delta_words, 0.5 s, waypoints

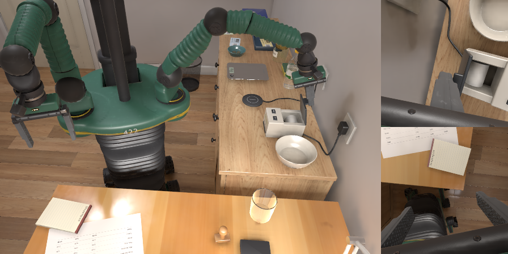R -415 609 620, 0 100 0, -97 0 -25, 110. L 478 708 928, 32 95 -2, -94 32 7, 0. Base. Camera 868, 0 67 74, 100 0 0

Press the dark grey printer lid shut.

R near 1 tipaway 0 L left 55 down 35 away 5 tipaway 1 tipleft 13 open 1 B500500500
